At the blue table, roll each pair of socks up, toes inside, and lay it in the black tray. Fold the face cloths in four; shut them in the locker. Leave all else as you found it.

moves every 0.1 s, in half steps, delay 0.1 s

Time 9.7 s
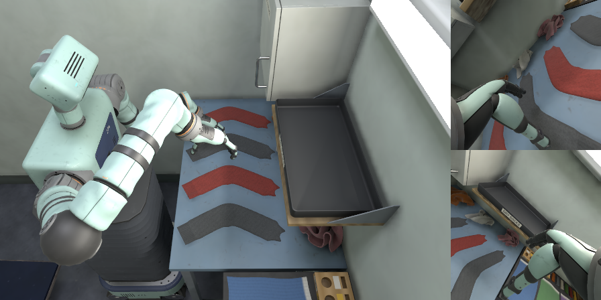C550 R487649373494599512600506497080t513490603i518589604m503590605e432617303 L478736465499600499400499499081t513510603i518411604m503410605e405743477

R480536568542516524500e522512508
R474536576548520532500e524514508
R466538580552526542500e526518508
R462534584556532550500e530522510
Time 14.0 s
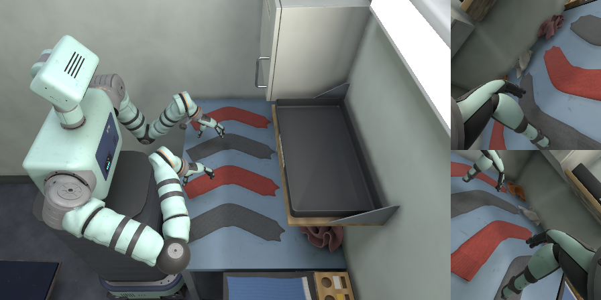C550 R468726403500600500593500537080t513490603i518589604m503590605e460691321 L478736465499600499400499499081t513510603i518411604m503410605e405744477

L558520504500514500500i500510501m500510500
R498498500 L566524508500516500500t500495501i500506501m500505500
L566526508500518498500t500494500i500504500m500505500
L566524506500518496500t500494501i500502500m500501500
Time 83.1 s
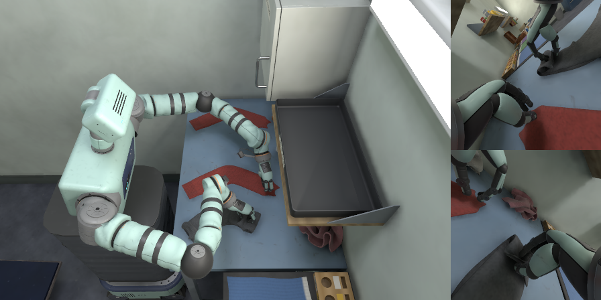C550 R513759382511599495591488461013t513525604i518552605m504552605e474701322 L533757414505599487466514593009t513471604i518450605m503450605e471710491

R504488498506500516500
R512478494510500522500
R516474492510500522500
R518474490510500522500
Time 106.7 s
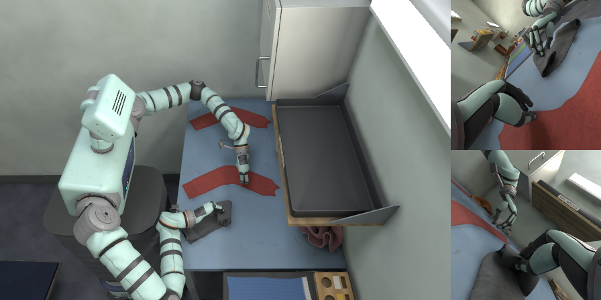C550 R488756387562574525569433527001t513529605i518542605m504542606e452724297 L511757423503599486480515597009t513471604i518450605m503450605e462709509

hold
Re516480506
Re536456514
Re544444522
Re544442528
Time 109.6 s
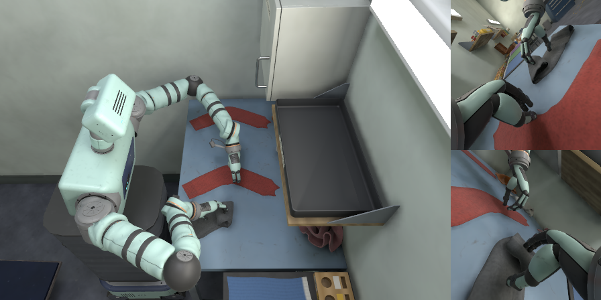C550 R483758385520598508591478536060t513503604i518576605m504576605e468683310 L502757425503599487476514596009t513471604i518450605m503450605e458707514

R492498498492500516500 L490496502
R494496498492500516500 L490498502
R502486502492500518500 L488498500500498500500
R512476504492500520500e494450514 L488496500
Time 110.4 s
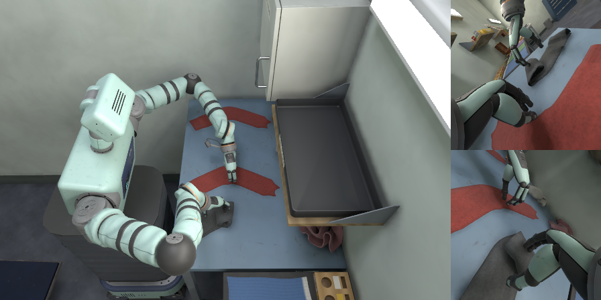C550 R484752385492600496593509537060t513503604i518576605m504576605e466667314 L498757426504599487474514596009t513471604i518450605m503450605e456706516

R520482508492506520500 L490496502
R526492508494510522500 L488496502500498500500
R528496510494512522500 L488496500
R526498510494514520500 L488496500
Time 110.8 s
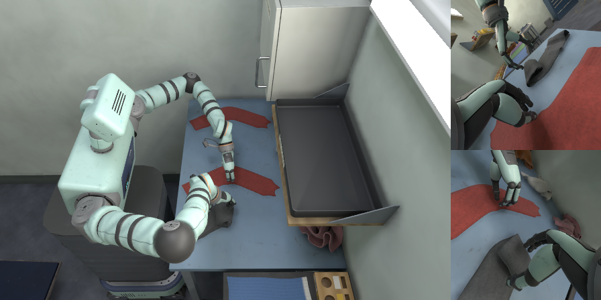C550 R488749387476597492591525532060t513503604i518576605m504576605e466662319 L496756426504599487473514595009t513471604i518450605m503450605e455706518

R526498510494514520500 L488496500
R528498510494514520500 L488498500500498500500
R526498510494514520500 L488498502
R524498508494512520500 L490496502
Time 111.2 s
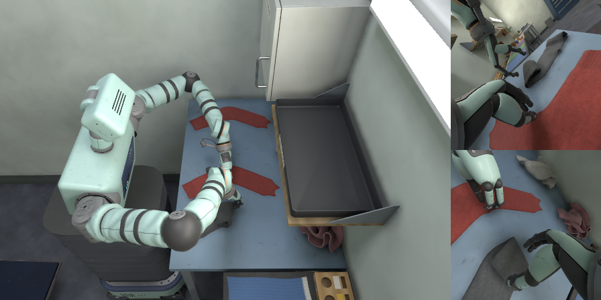C550 R494749390460591491589541521060t513503604i518576605m504576605e469663326 L494756426504599487472514595009t513471604i518450605m503450605e454705519

R514498504496508512500 L494496500
hold
R498496498
hold
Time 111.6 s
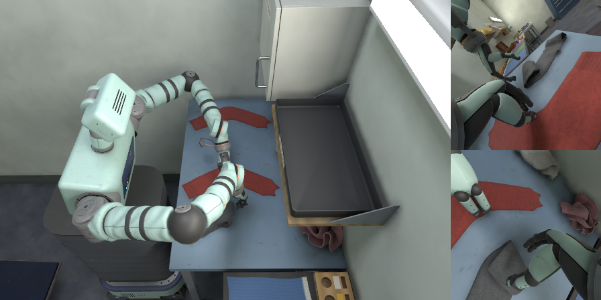C550 R498749391450586491585550514060t513503604i518576605m504576605e471665331 L493756427504599487472514595009t513471604i518450605m503450605e453705519

hold
hold
R498498498
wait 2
R498506492500504504500
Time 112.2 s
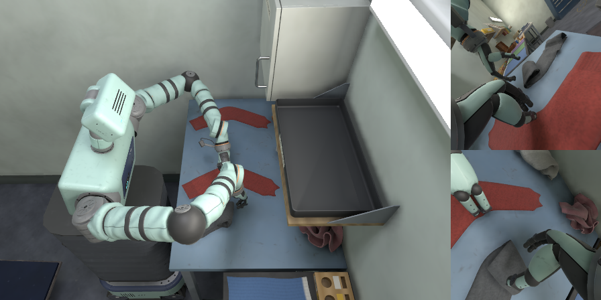C550 R498749391451587491585550514060t513503604i518576605m504576605e471665330 L493756426504599487472514595009t513471604i518450605m503450605e453705519

R500514488500508508500
R500516486500508508500
R500516486500508508500
R502514488500510510500
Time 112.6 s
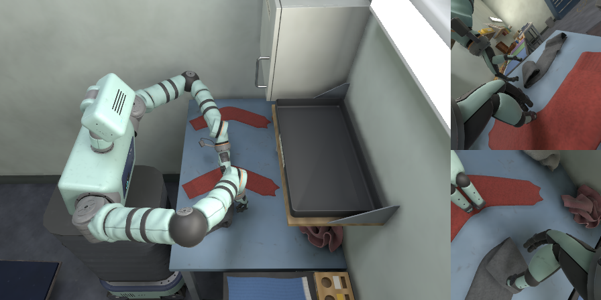C550 R498752389446584494583555510060t513503604i518576605m504576605e472667330 L493756426504599487472514595009t513471604i518450605m503450605e453705519

R500514488498508508500
R496512492500504502500
R492510498500502496500
R490508500500500494500
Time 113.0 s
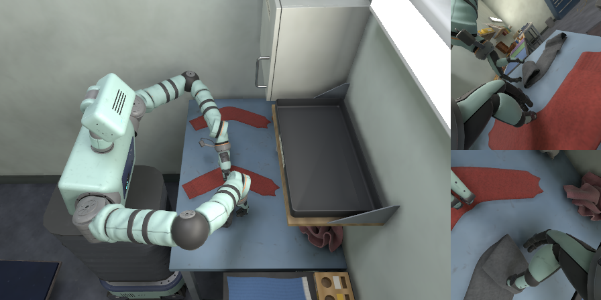C550 R498755387442581496581558505060t513503604i518576605m504576605e472670329 L493756426504599487472514595009t513471604i518450605m503450605e453705519

R490506498500500494500
R490506498500500494500
R490506498502500494500
R492504498502500496500
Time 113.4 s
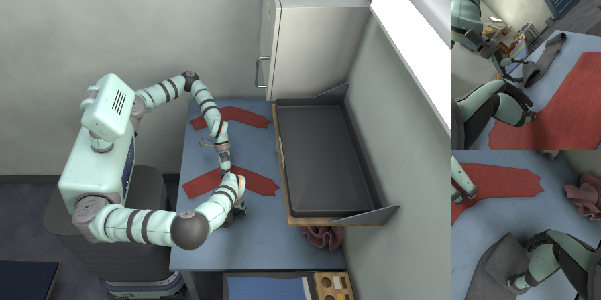C550 R496758387446584496584554505060t513503604i518576605m504576605e472670329 L493756426504599487472514595009t513471604i518450605m503450605e453705519

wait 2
R498496500
Rt500504500i500497500m500497500
R496498500t500506500i500494500m500495500
R496500498500500498500t500506500
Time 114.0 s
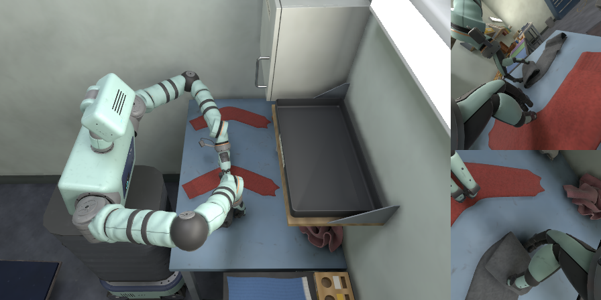C550 R496758387447585497584553506057t513504604i518574605m504575605e472670328 L493756426504599487472514595009t513471604i518450605m503450605e453705519

R496502498t500506500i500494500m500495500
R494502498500500498500t500505500i500495500m500495500
Rt500505500i500495500m500495500
R494500500500500498500t500504500i500495500m500495500
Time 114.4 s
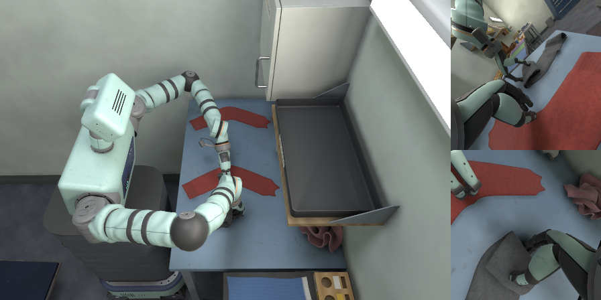C550 R495759387448585496585552506044t513511604i518567605m504569606e472670328 L493756426504599487472514595009t513471604i518450605m503450605e453705519

R494500500500500498500t500504500i500495500m500495500
R494500498500500498500t500504500i500495500m500495500
R494502498500500498500t500504500i500495500m500495500
R496502498500500498500i500495500m500494500e502500506
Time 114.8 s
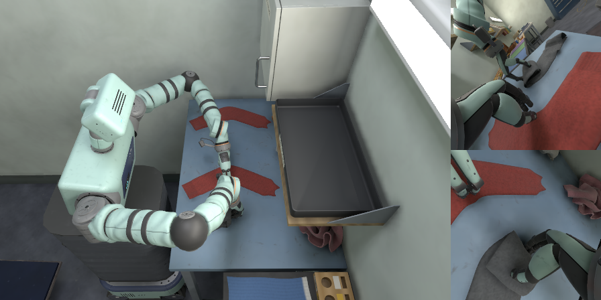C550 R494760387449586496586551506034t513515604i518562605m504563606e472669328 L493756426504599487472514595009t513471604i518450605m503450605e453705519

R496500498500500498500t499504500i500495500m500494500 Le504496500
R496498500500500498500i500495500m500494500
R496498500500500498500t500504500i500495500m500494500
R496500498500500498500t500504500i500495500m500494500
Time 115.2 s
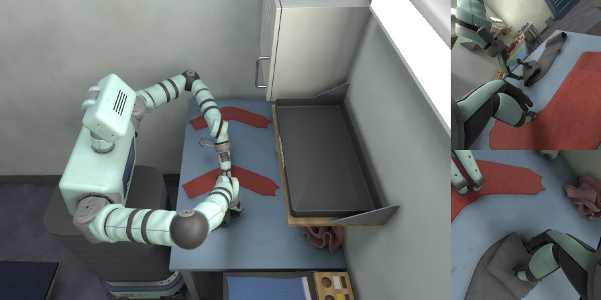C550 R494760387450587496587550506025t512518604i518556605m504556606e472669329 L493756427504599487472514595009t513471604i518450605m503450605e454704519

R498500498t500504500i500495500m500494500
R498500500500500498500t500505500i500495500m500494500
R496500500t500505500i500494500m500494500
R496498498500500498500t500506500i500494500m500494499
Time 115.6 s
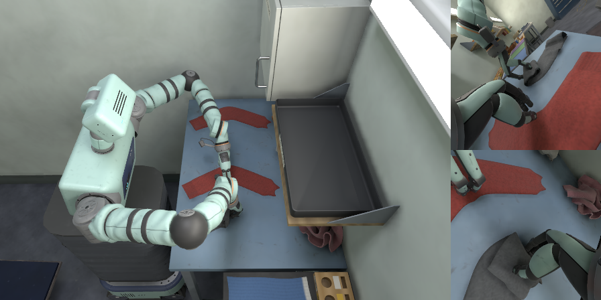C550 R494761387451587496587549506015t513522605i518551606m504550606e472669329 L493756426504599487472514595009t513471604i518450605m503450605e454704519

R498498498t500506500i500494500m500493499
R498500500t500507499i500493499m500493499
R496500500500500498500t500503499i500492498m500493499
R496500498i499492498m500492499
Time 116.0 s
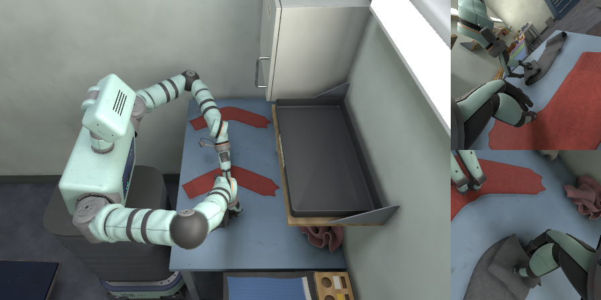C550 R494761387452588496588548506011t512522605i518547606m503545607e472669329 L493756426504599487472514595009t513471604i518450605m503450605e454704519

Rt501504499i499493498
hold
Rt502514497i499494498m501495497
Rt503528491i498486494m501490494
Rt505540483i497478488m501486491
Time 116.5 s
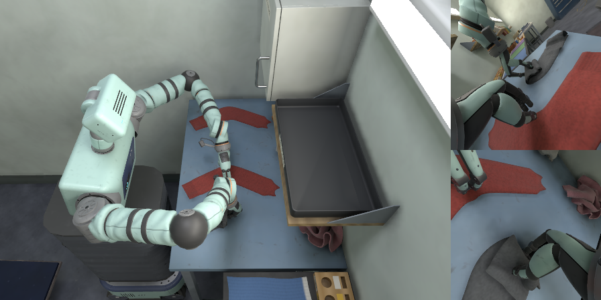C550 R494762387453588496588547506009t512520605i518543606m504541607e472669329 L493756426504599487472514595009t513471604i518450605m503450605e454704519

Rt506542480i497476486m501485490
Rm500484490
Rt507541479i497477486
Rt507542479m502483490
hold
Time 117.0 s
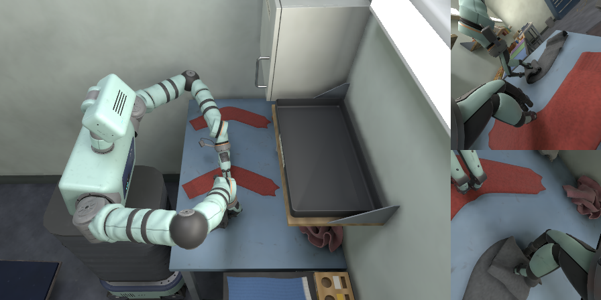C550 R494762387453588496588548506006t511522605i518540605m503542607e472669329 L493756427504599487472514595009t513471604i518450605m503450605e454704519

Ri497476486
Rt507542479
Ri497476485
R500496500502500496500t507543479
R504490500502498488500i496476485
R506486500502498484500
R508484500502498480500
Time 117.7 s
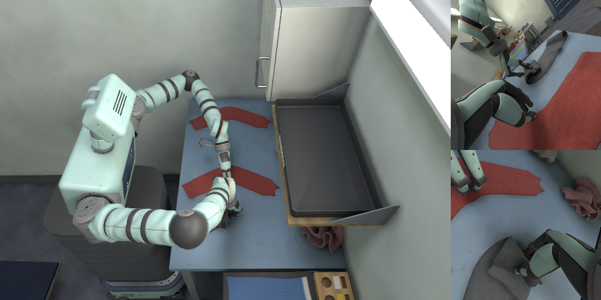C550 R494761387456590497590544507006t510522605i518540605m503542607e472668329 L493756426504599487472514595009t513471604i518450605m503450605e454704519

R510482500502496480500
R510482500502496480500
R510484500502498480500
R516486498502496476500
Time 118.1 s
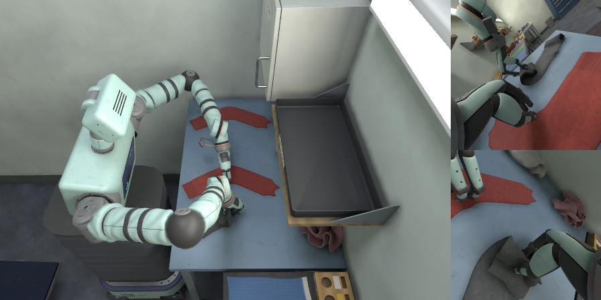C550 R497758387470595497595530509006t510523605i518541605m502543608e470665328 L493756426504599487472514595009t513471604i518450605m503450605e454704519

R524488498502494472500
R526488500504496472500
R526488500506496474500
R526488498504494474500
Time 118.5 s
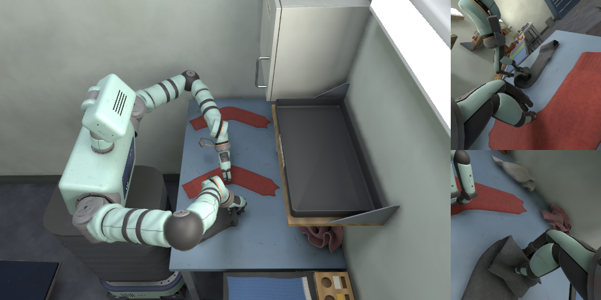C550 R503756387489599499599511513006t510523605i518541605m502543608e470665326 L493756426504599487472514595009t513471604i518450605m503450605e454704519

R526488500504494472500
R524488500504494472500
R524488500506494472500
R526488500506494472500e504524490
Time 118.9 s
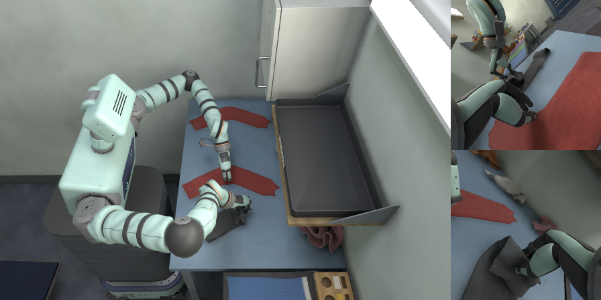C550 R510754388509600502598491517005t510524605i518541605m502543608e470668323 L493756426504599487472514595009t513471604i518450605m503450605e454704519

R522490498504496474500e504520494
R510494498
hold
R498498500500500498500
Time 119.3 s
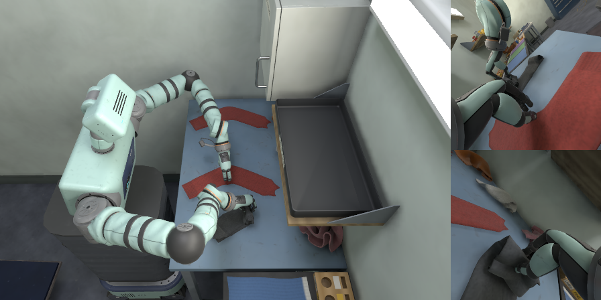C550 R515752388525597505595475519005t510524605i518541605m502543608e470671321 L493756426504599487472514595009t513471604i518450605m503450605e454704519

hold
hold
hold
R492498498504494488500
R486498500506490478500
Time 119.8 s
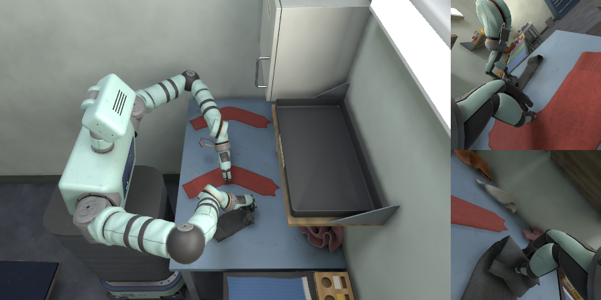C550 R515752388525597505595475519005t510524605i518541605m502543608e470671322 L493756426504599487472514595009t513471604i518450605m503450605e454704519

R484498500508488474500
R484498500508488474500
R484498500508488474500
R484500502508488474500m503481488e500534486
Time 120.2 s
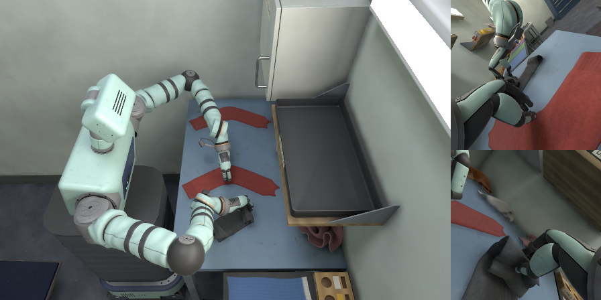C550 R513752388541590512587457525005t511524605i518542605m502544608e470679316 L493756426504599487472514595009t513471604i518450605m503450605e454704519

R486500502508490474500
R484500502508488476500
R480502496508486480500
R476506492506486486500e488530474
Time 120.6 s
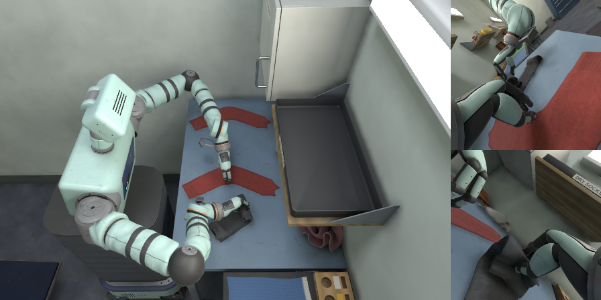C550 R510752389555580521575441530005t511524605i518542605m502544609e470686313 L493756426504599487472514595009t513471604i518450605m503450605e454704519

R474506492504486490500e486528472
R476506492504488492500e486524474
R480506492504492496500
R482506492502494498500
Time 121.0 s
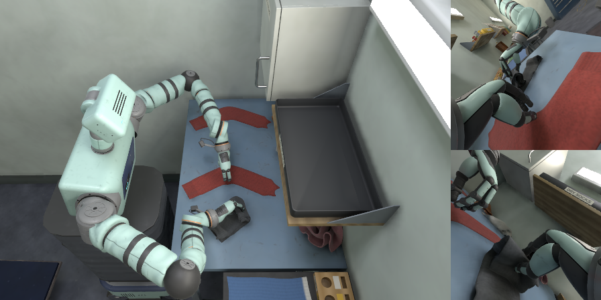C550 R506753387559575530567434534005t511525605i518542605m502544609e467692307 L493756426504599487472514595009t513471604i518450605m503450605e454704519

R482506492
R484506494
R492502496500498500500
hold
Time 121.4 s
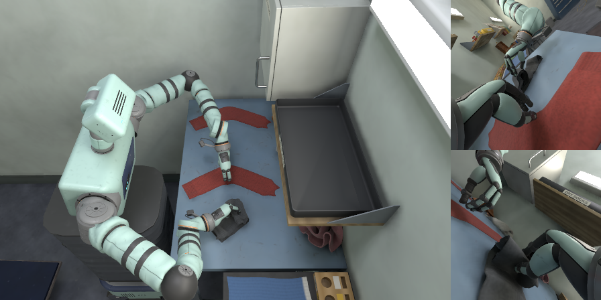C550 R502755386559574532565433535005t511525605i518542605m502544609e465694304 L493756426504599487472514595009t513471604i518450605m503450605e454704519

hold
hold
R496498500496500506500t506540480i496475485m503482488 L498498500500498498500
R496500498494500512500t504528490i498487494m501494495 L500498500500496498500
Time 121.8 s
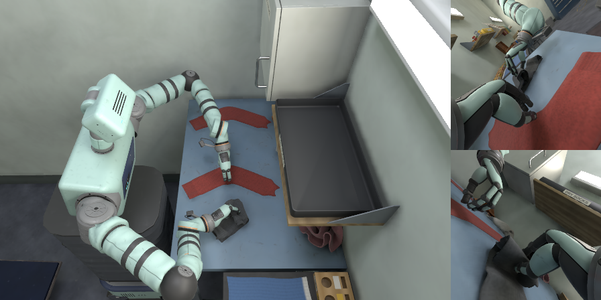C550 R502756386558575532566434536005t512525605i518542606m502544609e465694304 L493756426504599487471514595009t513471604i518450605m503450605e454704519

R496498498492500514500t501498500i500513502m500517499 L502496502500496500500
R496498498492500514500t501477500i500532500m501529498 L502496502500496500500
R496500496492500514500t502472499i501536498m502531497 L502496500
R496500496492500514500t501473498i501529496m502520497e504472512 L502498500500498500500
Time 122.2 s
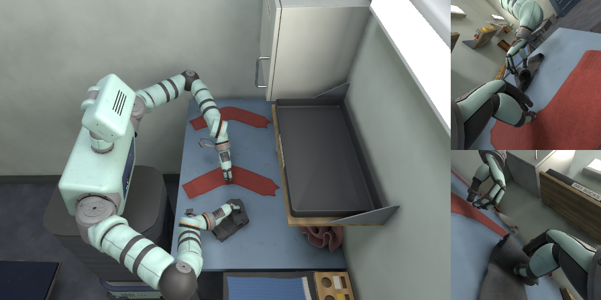C550 R501756385549583527572444540033t512516606i518561608m502563607e465689304 L494756427505599487469514594009t513471604i518450605m503450605e454704519

R496500498492500514500t500488499i500512498m501511498 L502498500500496500500
R496498498492500514500t500497500i500501500 L500496502500496500500
R496498498492500514500t500502500m499502500 L500496502500496500500
R496498498492500514500t500502500 L502498500500496500500
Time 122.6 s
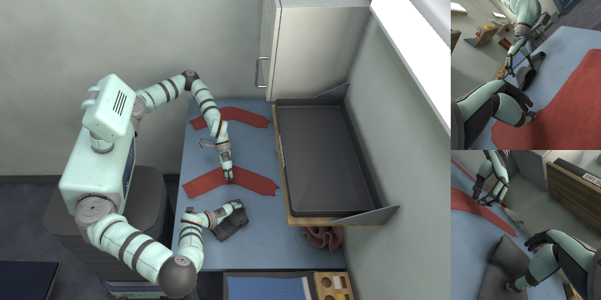C550 R500757384540589522578454543068t513498605i518580605m504579605e465683306 L495756427505599487466514593009t513471604i518450605m503450605e454704519

R496498496492500514500 L502498500500496500500
R494498496490500516500 L502496502
R494496498490500516500 L502496502500498500500
R492494498492502516500 L502498502500496500500
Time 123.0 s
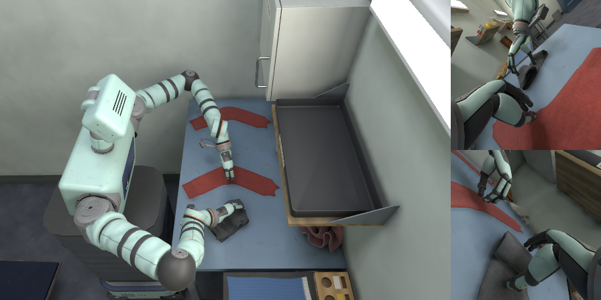C550 R499758384529594516582467546066t513500604i518578605m503579605e465677308 L495756427505599487464514592009t513471604i518450605m503450605e454704519

R492496498492500516500 L502498500500496498500
R492496496490500516500e502464524 L502496500500496498500
R492496496490500516500e502464526 L500496500500496500500
R492496498492500516500e500468524 L500498502500496500500
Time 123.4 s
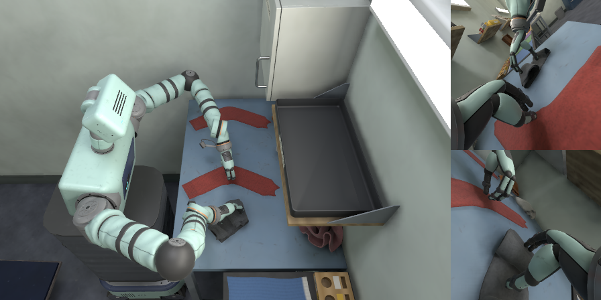C550 R498758383518598509586480547066t513500604i518579605m503579605e465670312 L496756428506599487461514591009t513471604i518450605m503450605e453704520

R494496498492500516500e500470522 L502498502
R496496496490500516500 L502498500500496500500
R502484500490500516500e498470528 L502494500
R508476506490500518500e496462530 L502496500500496500500
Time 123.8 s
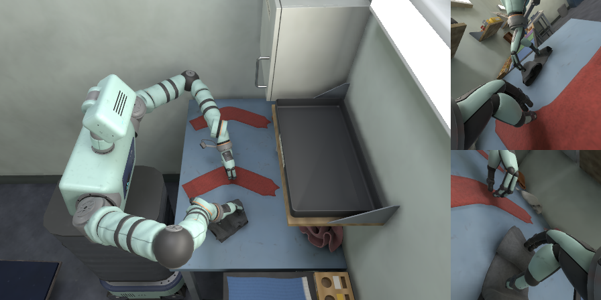C550 R497757382505600503587494548066t513500604i518579605m503579605e465663317 L497756428506599487459514590009t513471604i518450605m503450605e453705520

R512470508490500518500e496462538 L500498500
R514470508488500518500e496462546 L500498502500496500500
R514470510488500518500e494458548 L504496502
R514472510490502520500e496468546 L502498500500498500500
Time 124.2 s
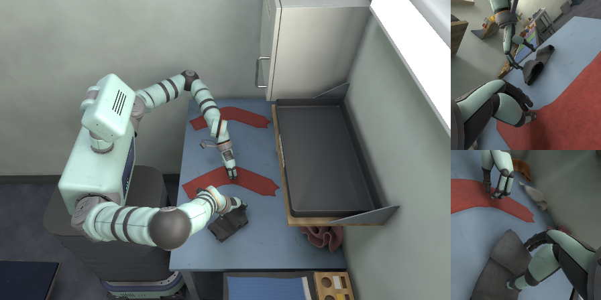C550 R499752383491599494587510548066t513500604i518579605m503579605e463655324 L498756428506599487456514589009t513471604i518450605m503450605e453704520

R520482510490504520500e506490538 L502496500500496500500
R524492512490506518500e518516528 L502496500
R524498512490508520500e524532516 L502498500500496498500
R524500514492508522500 L502498500
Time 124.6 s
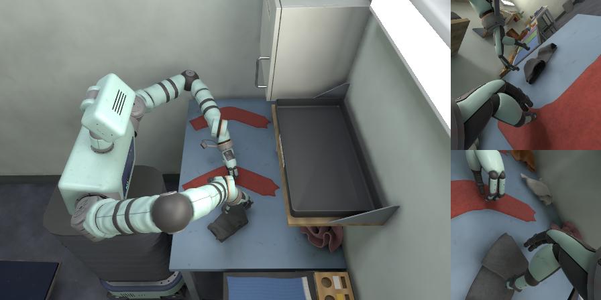C550 R504749386476596488586527543066t513500604i518579605m503579605e464651332 L499756429507599487454514588009t513471604i518450605m503450605e453704519

R524498514492508520500 L502496500500496500500
R524498512490508520500 L502496500500496500500
R524498512490508520500 L500496500500496500500
R522498514492508518500 L500496500
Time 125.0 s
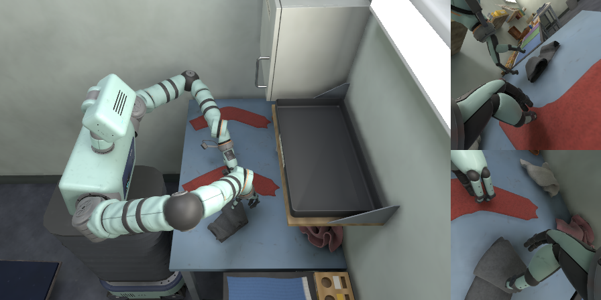C550 R510749389460590483583544536066t513500604i518579605m503579605e469659336 L500756429507599487452514586009t513471604i518450605m503450605e453705520

R512498508496504510500
hold
L498496498
hold
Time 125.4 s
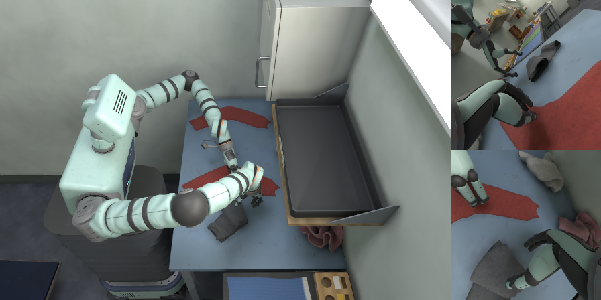C550 R512749391453586481580550532066t513500604i518579605m503579605e472663340 L500756429507599487451514586009t513471604i518450605m503450605e453705520

hold
hold
R496504494498502504500
R490512490498504508500
R488514488498504508500
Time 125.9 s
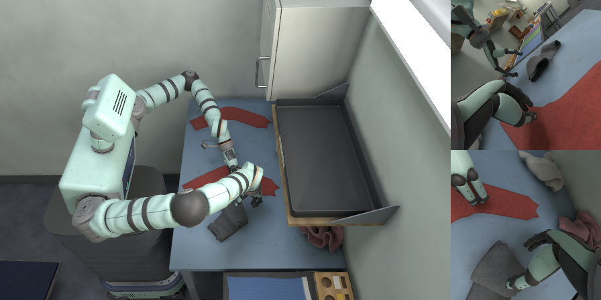C550 R512749390452586481580551531066t513500604i518579605m503579605e472663341 L500756429507599487451514586009t513471604i518450605m503450605e453705520

R490514488496502508500
R490514488496502508500e510526498
R490514490498502506500e510530490
R490510492500502502500
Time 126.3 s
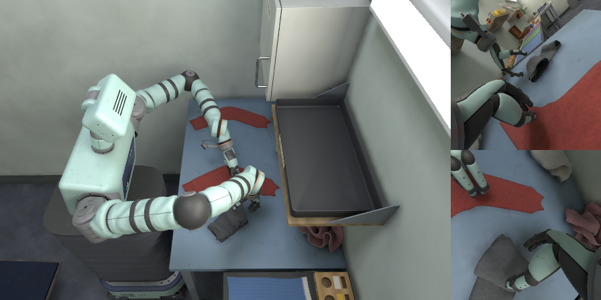C550 R509753388446582480577557528066t513500604i518579605m503579605e473667340 L500756429507599487451514586009t513471604i518450605m503450605e453705520

R490508494502502498500
R490508496502500494500
R490508496502500494500
R490508496502500494500
